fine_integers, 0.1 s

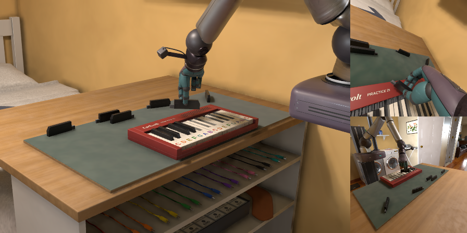R 527 125 104, 1 1 -100, 77 -64 0, 6, tips 15 36 124, 24 58 125, 6 57 125, -10 42 56, -22 42 51. Base. Camera -355 1107 496, 65 -69 -32, -72 -69 3
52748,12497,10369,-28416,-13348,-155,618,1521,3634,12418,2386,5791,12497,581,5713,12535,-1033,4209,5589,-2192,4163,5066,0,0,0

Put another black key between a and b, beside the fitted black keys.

49187,14790,10298,-30770,-6340,-1,0,1619,4933,11983,2285,5233,12311,593,5099,12278,-1054,4231,5565,-2153,4162,5059,-1,-3,0
